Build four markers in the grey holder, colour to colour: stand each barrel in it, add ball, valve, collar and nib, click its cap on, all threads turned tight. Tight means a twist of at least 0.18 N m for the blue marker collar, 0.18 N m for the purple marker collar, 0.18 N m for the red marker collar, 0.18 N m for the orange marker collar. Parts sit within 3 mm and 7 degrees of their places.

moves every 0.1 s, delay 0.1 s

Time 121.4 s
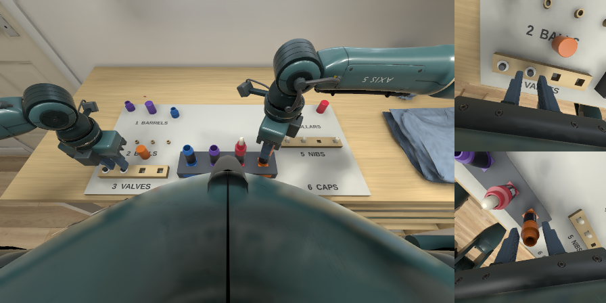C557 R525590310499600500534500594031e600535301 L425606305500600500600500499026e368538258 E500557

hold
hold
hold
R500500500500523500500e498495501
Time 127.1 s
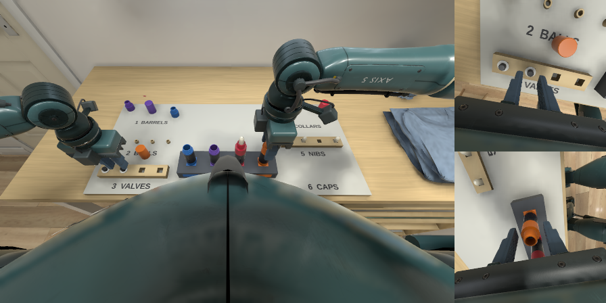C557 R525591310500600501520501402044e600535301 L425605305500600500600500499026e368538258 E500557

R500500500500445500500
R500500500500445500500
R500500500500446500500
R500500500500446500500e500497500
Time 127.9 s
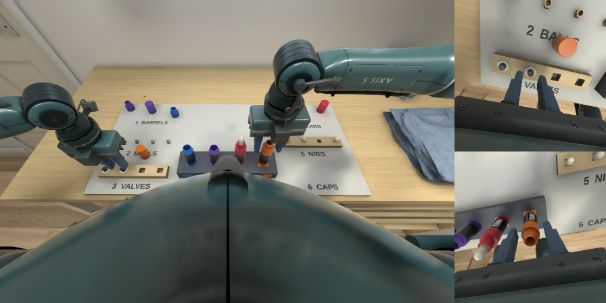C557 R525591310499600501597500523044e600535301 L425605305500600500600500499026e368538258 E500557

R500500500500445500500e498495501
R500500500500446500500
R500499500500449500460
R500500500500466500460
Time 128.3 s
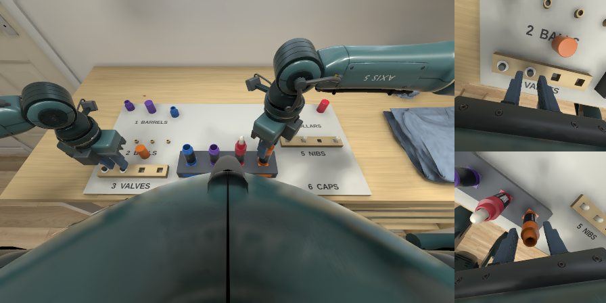C557 R525590310499600501551500586044e600533301 L425605305500600500600500499026e368538257 E500557

R500500500500484499460
R500500500500495499467
hold
hold
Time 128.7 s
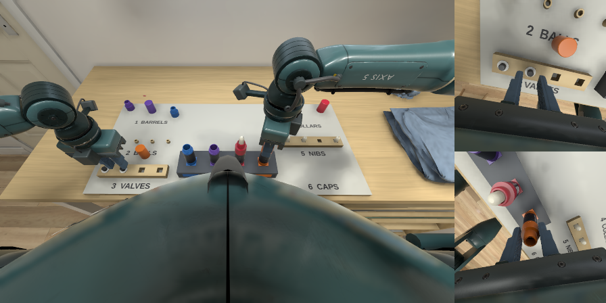C557 R525590310500600500529500596028e599533301 L425605305500600500600500499026e368538257 E500557

hold
hold
R500500500500521500500 L500506500
R500500500500541500500 L500512501
R500500500500549500500 L500513501
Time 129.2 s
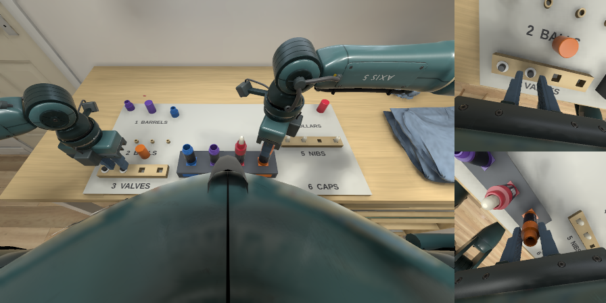C557 R525590310500600501556500583028e599534301 L425607305500600500600500499026e368539258 E500557

R500500500500550500500 L500510500500500500474
R500500500500550500500 L500506500
R500500500500550500500e500498500
R500500500500550500500
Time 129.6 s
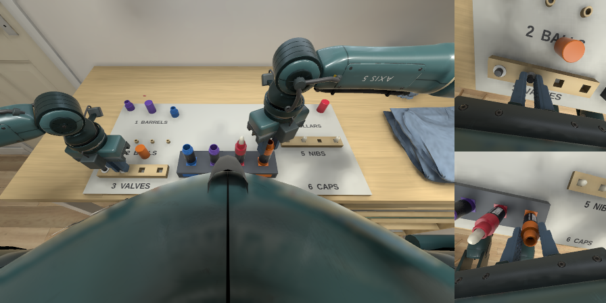C557 R525590310500600501597500523028e599534301 L425610305500600500600500499011e368540258 E500557

R500500500500550500500
R500500500500550500500
R500500500500550500500
R499500500500550500500
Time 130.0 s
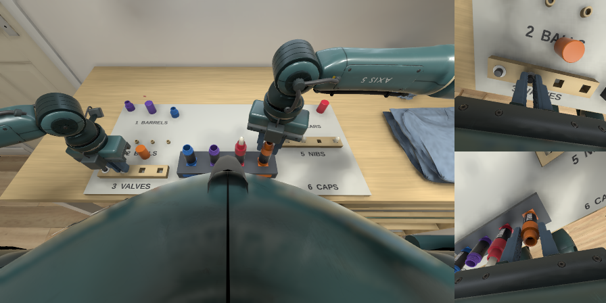C557 R525591310500600500588500452028e599535301 L425611305500600500600500499011e368540258 E500557

R499500500500550501500e502499499
R499500500500550501500
R500500500501550500500
R500500501501547500500
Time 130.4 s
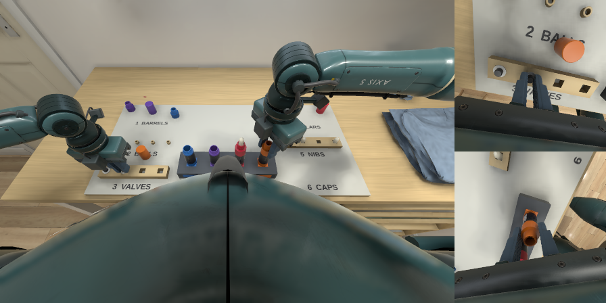C557 R525591310500600500533500405028e599536301 L425611305500600500600500499011e368540259 E500557

R500500501500541500500
R500500500500528500500
R500500500500515500500 L500500500
hold
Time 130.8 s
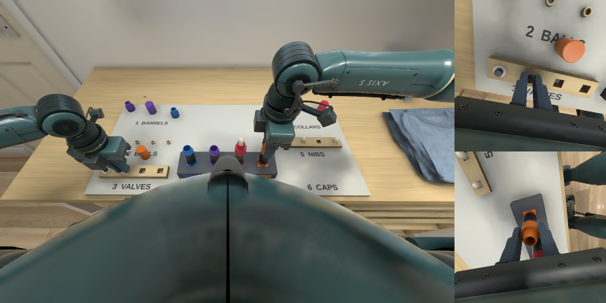C557 R525591310500600500492500400029e600537301 L425611305500600500600500499011e368540259 E500557

R500500500500502500500
hold
hold
R500500500500518500500
R500500500500533500500e501498500
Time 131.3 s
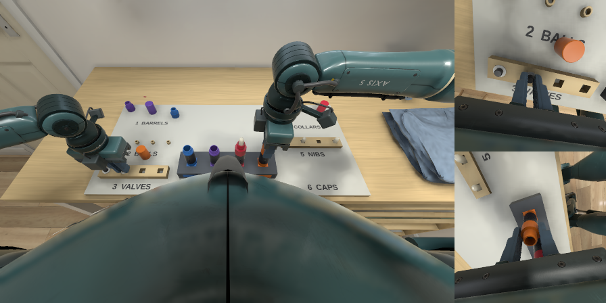C557 R525591310500600500488500401029e600537301 L425611305500600500600500499011e368540259 E500557

R500500500500526500500
hold
hold
hold
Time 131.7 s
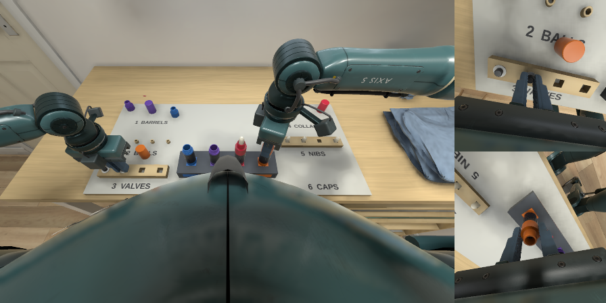C557 R525591310500600500460500408028e600535301 L425610305500600500600500499011e368540258 E500557

R500500500500501500518 L500491500
L501480500
L507470500
R500499500500500500500 L515465501
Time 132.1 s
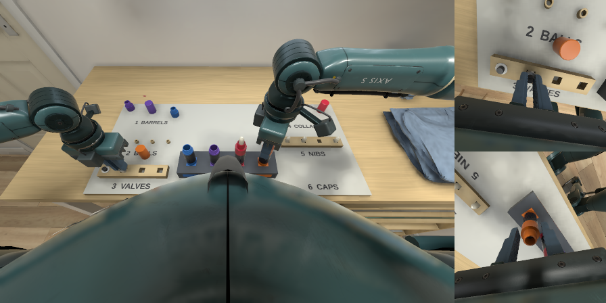C557 R525591310500600501459500409046e600536301 L426605305500600500600500499011e368538258 E500557

R500498500500496500500 L528466503
R500498501500488500500 L540470504e515497540
R500498501500471500500 L548475505e523495550
R501498500500454500500 L551479505
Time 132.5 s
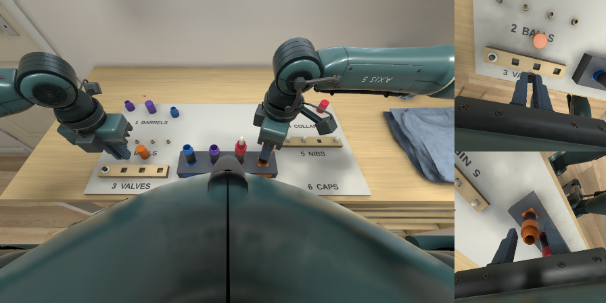C557 R525590310500600501472500404046e599535301 L439591306500600500600500499011e374537274 E500557

R500498499500446500500 L551482505500500499500
R500498500500444500500 L551483505
R500498500500444500500 L549485505
R500497500500448500500e501495500 L545487505
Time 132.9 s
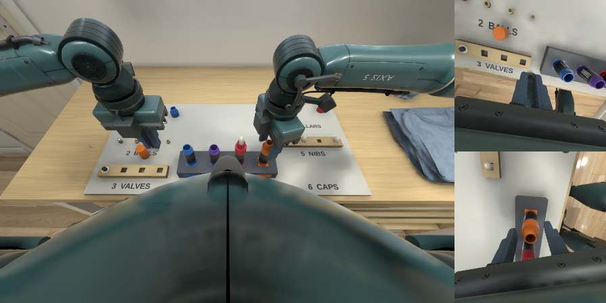C557 R525589310500600501548501412046e600535301 L461583308500600500600500499011e390535294 E500557

R500489500500467500500 L534493503
R501480502500487500500 L522500502
R507471508 L510502501
R516468515500499500500
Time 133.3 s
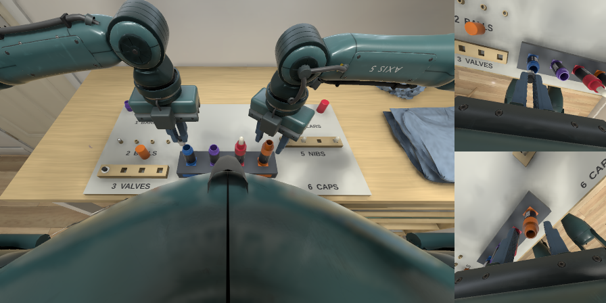C557 R526583311500600501579501439046e600530300 L474581310500600500600500499011e400534302 E500557

R526479525500498500500 L500500500
R533496532499497500500
R537506536499496500500
R538509536500496500500
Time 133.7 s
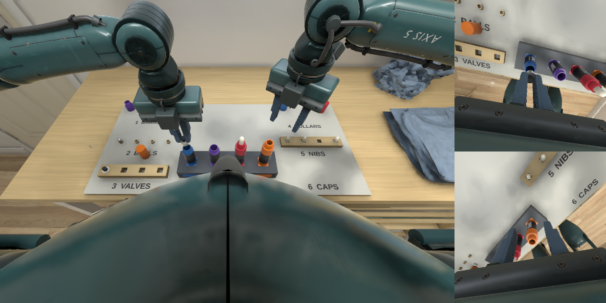C557 R537576322499600500581500441046e608530294 L474581310500600500600500499011e400534301 E500557

R537509536501496500500
R536509536501496499500
R536509536500496499500
R537509536500496500500
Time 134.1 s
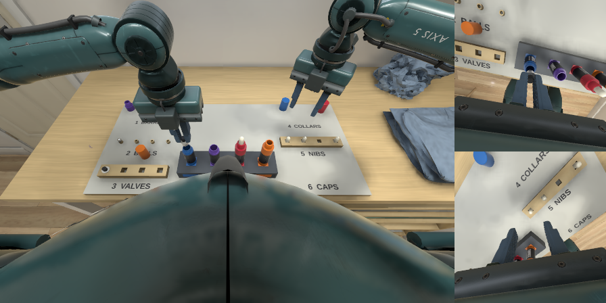C557 R553580338500600500584500446046e612532291 L474581310500600500600500499011e400534301 E500557

R537509536501496500500
R537509536501496500500
R536508536500496500500
R536509536500496500500
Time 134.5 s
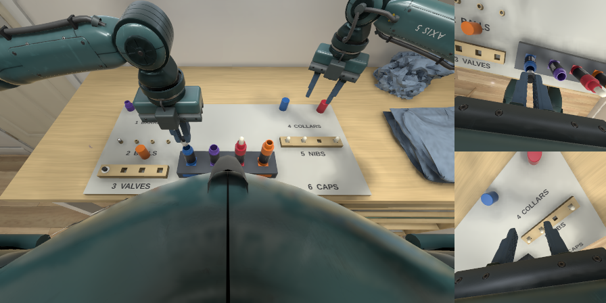C557 R570584353499600500587501451046e611534291 L474581310500600500600500499011e400534301 E500557

R535511535501496499500
R532515532501496499500
R524523524
R515530516
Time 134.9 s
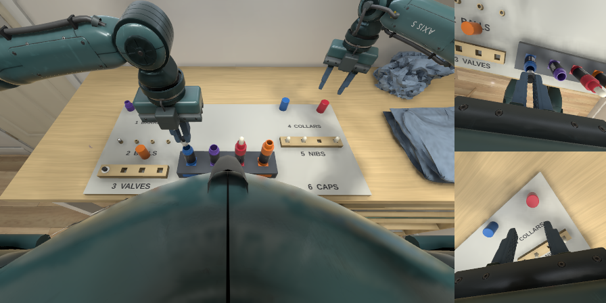C557 R584589367499600500590500456046e606536296 L474581310500600500600500499011e400534301 E500557

R507528509501499500500
R502521504
R500512501
hold
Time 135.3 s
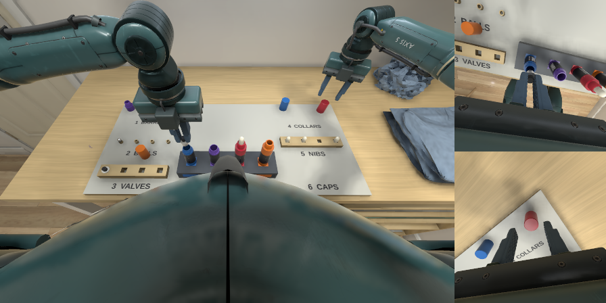C557 R587600371499600501590501457046e604540297 L474581310500600500600500499011e400534301 E500557

hold
hold
L500505500
L500510500
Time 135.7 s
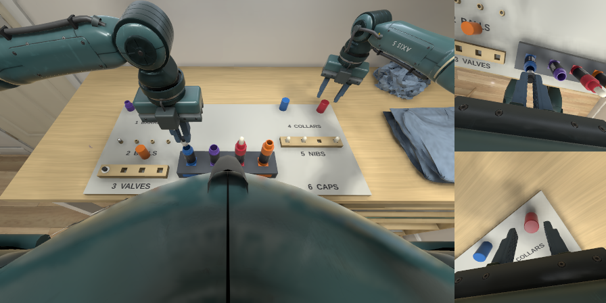C557 R587600371500600501590501457046e604540297 L474582310500600500600500499011e400535301 E500557

L500512500
L500512500
L500512500
L500511500
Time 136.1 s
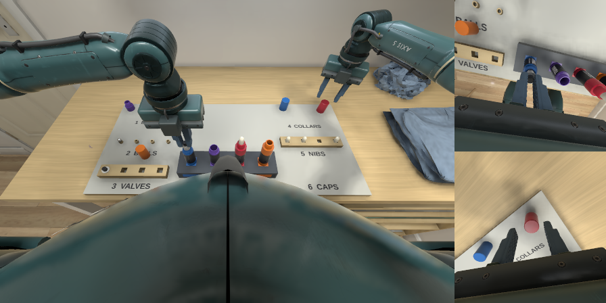C557 R587600371500600501590501457046e604540297 L474587310500600500600500499011e399537301 E500557

L500507500
hold
hold
L500499500500500500515
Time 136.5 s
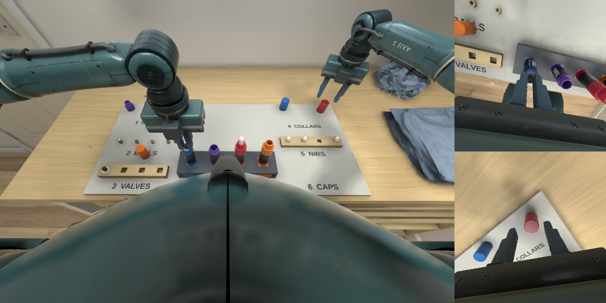C557 R587600371500600501590501457046e604540297 L474589310500600500600500499011e399538301 E500557

hold
L500498500
L500496501500500500521
L499489502e499492500
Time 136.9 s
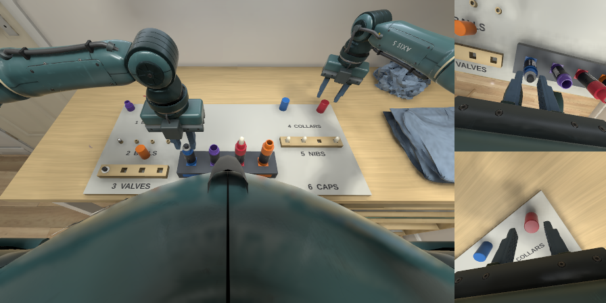C557 R587600371500600501590501457046e604540297 L474588310500600500600500499034e399538301 E500557

L497483506500499500500e497488499
L491489522500496500500
L485501538499493500500
L481512545499491500500
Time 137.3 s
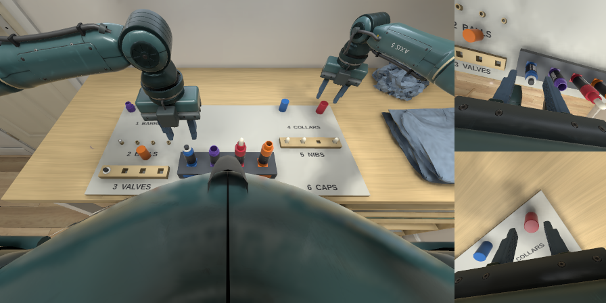C557 R587601371500600501590501457046e604541297 L471585319500600500600500505046e398536300 E500557

L480516547500491500500
L480518548501491500500
L480519548501491500500
L480518548501491500500
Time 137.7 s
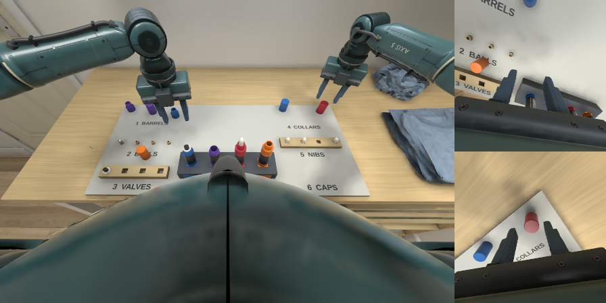C557 R587601371500600501590501457046e604541297 L462592339500600500598500518046e398540300 E500557

L480518548500491500500e510504507
Re500499501 L481518547500491500500e513502509
L483517543501492500500
L488516531501495500500
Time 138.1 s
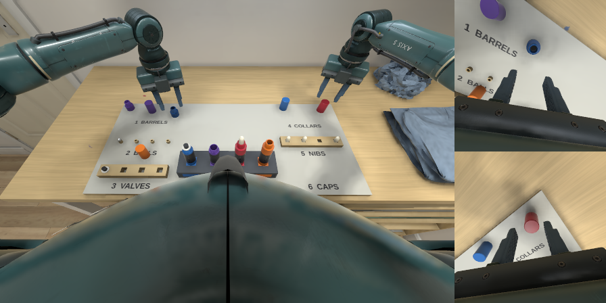C557 R587600371500600501590501457046e604539297 L454599359500600499595500531046e403540303 E500557

L493515518501497500500
L497509508
L500503502
hold
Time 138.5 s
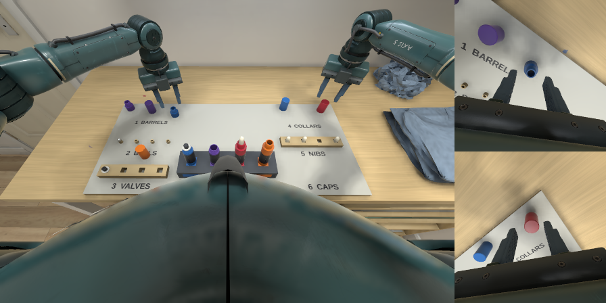C557 R587600371500600501590501457046e604539297 L452603363500600500594500534046e405542304 E500557

hold
L501507500
L502514500
L502521500
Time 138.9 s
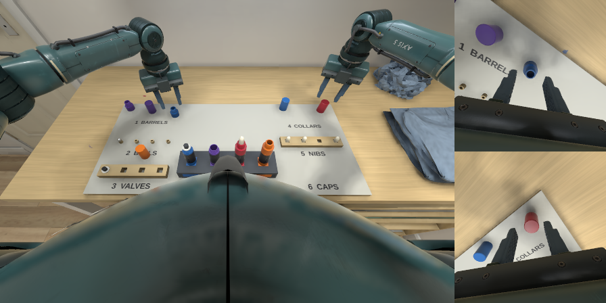C557 R587600371500600501590501457046e604539297 L452606363500600500594500533046e406544304 E500557

L501523500
L500520500
L500514500
L500507500
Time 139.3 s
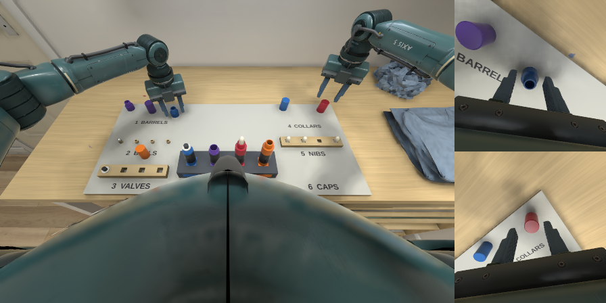C557 R587600371500600501590501457046e604539297 L453614363500600500594500533046e407548304 E500557

hold
hold
L500500500500500500460
L500500500500500500460
L500500500500500500460
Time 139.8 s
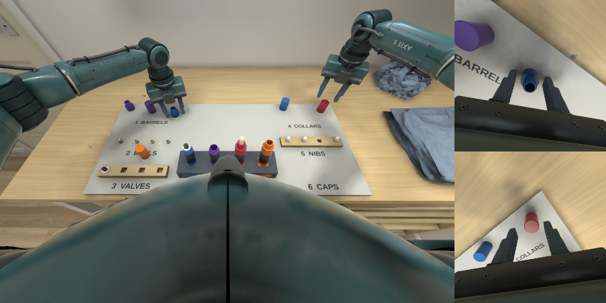C557 R587600371500600501590501457046e604539297 L452615363500600500594500533038e407548304 E500557

L500500500500500500466
hold
hold
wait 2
L501490499
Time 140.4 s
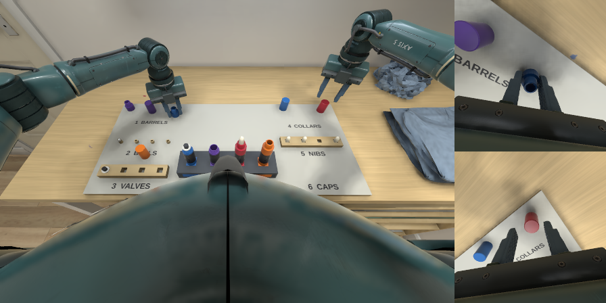C557 R587600371500600501590501457046e604539297 L452615363500600500594500533028e407548304 E500557

L502480495500499500500
L506473485500497500500
L511471473500495500500e485485494
L515471465500493500500
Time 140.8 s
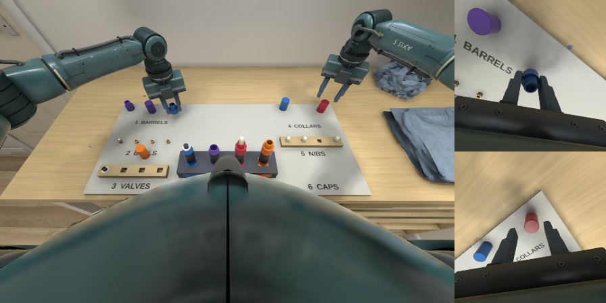C557 R587600371500600501590501457046e604539297 L455604357500600501593500537028e403543303 E500557

L516474459499492500500
L517476458499492500500
L517476458499492500500
L518476457499492500500
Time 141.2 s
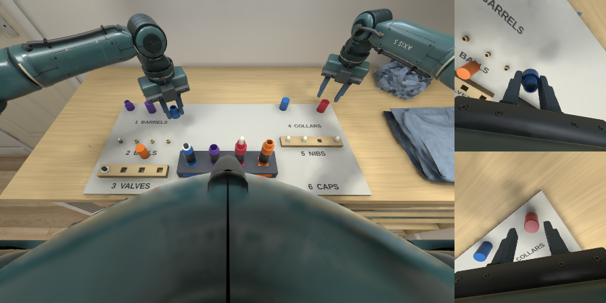C557 R587600371499600501590501457046e604539297 L462593340500600501588500548028e398539300 E500557

L517476457499492500500
L517476458499492500500e498487500
L518477458499492499500e502488502
L518480459499492500500e506490505
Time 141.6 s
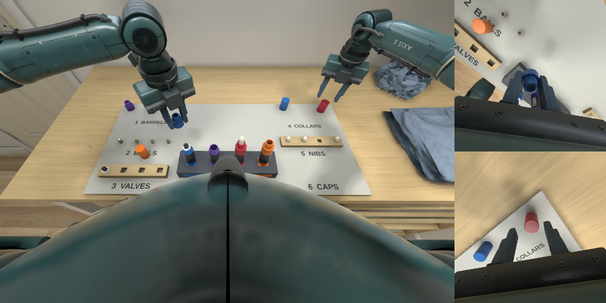C557 R587600371499600501590501457046e604539297 L469583321500600500581500558028e397535300 E500557

L516485462499493500500
L511496474500495500500
L506507487
L502510495
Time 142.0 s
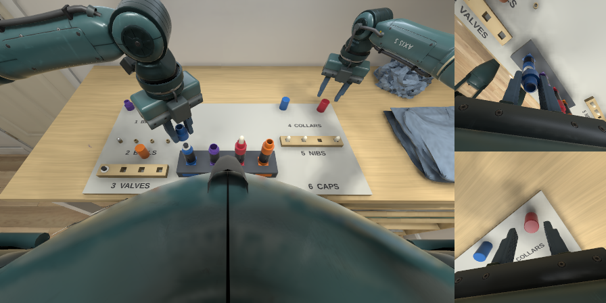C557 R587599371499600501590501457046e604539297 L474580310500600501577500564028e400533302 E500557

hold
hold
hold
L500505500
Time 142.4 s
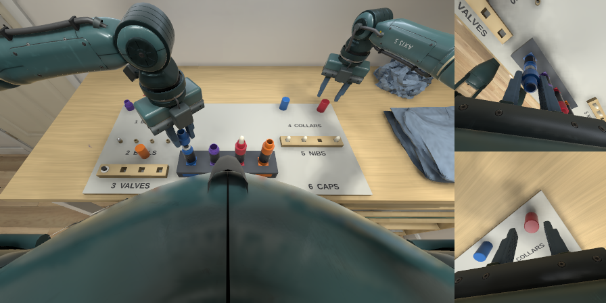C557 R587599371500600501590501457046e604539297 L474581310500600500577500564028e400534302 E500557

L500511500
L500515500
L500515501
L500513500
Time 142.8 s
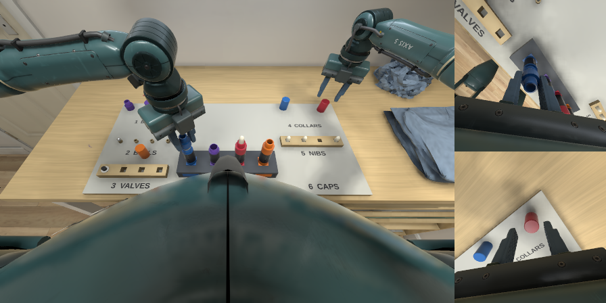C557 R587599371500600501590501457046e604539297 L474587310500600500577500564028e400537301 E500557

L500510500500503500500
L500506500500521500500
L499502500500542500500
L499503500500552500500
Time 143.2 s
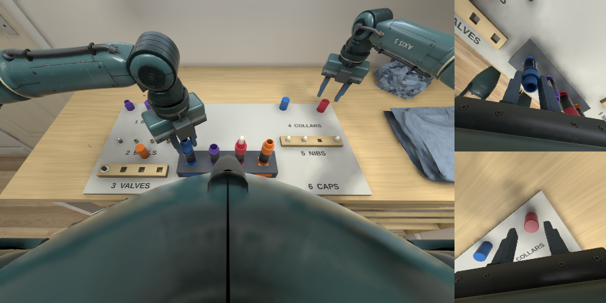C557 R587599371499600501590501457046e604539297 L474589310500600500593500538028e399538301 E500557

L500503500500554501500e499498500
L500503500501554501500
L500503500501554500500
L499503500500554500500
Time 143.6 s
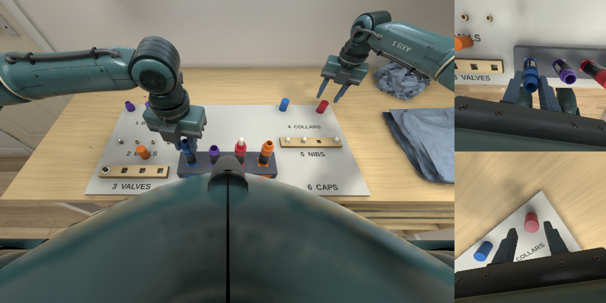C557 R587601371499600501590501457046e604539297 L474590310500600501592500461028e399539301 E500557

L500502501500554501500
L500503500500554501500e501497501
L500503500500554501500
L500503500500554501500
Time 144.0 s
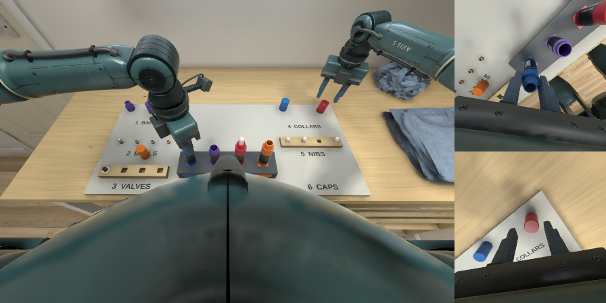C557 R587600371500600501590501457046e604539297 L474590310500600500537500407028e399537301 E500557

L500503500501554500500
L500503500501554500500
L500502500500554501500
L501502501500554501500e500497501
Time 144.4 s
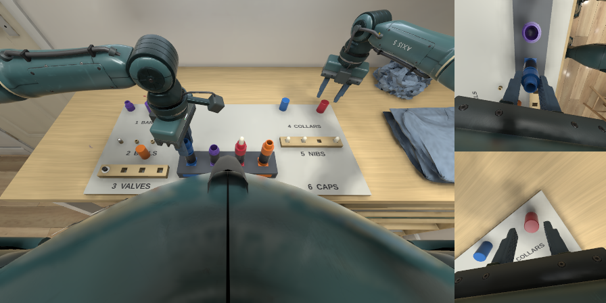C557 R587600371500600501590501457046e604539297 L474590310500600500460500408028e399537301 E500557

L500502500501554500500
L500502500501554500500
L501503500501554501500
L501503500501554501500
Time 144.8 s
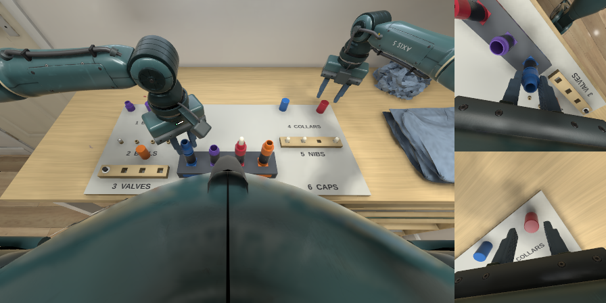C557 R587601371500600501590501457046e604539297 L474590310500600500407500463028e399537301 E500557

L500502500500554500500e500496500
L500502500500554500500
L500502500500554500500
L501502500500554500500
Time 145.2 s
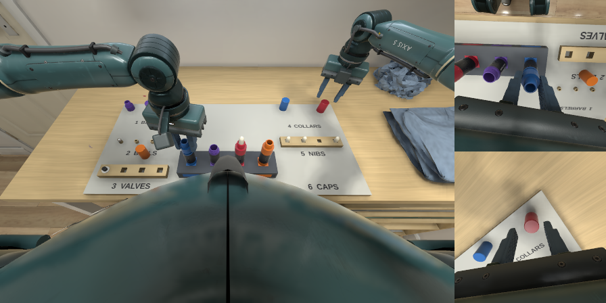C557 R587600371500600501590501457046e604539297 L474590310500600500408500540028e399535301 E500557

L500502500500554500500
L500502499501554500500
L500502499501551500500e501497500
L500502500500533500500
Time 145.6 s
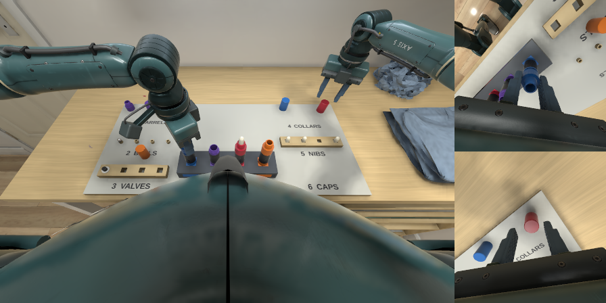C557 R587600371500600501590501457046e604539297 L474590310500600500462500593028e399535301 E500557

hold
L500502500500502500500
hold
L500502500500500500516
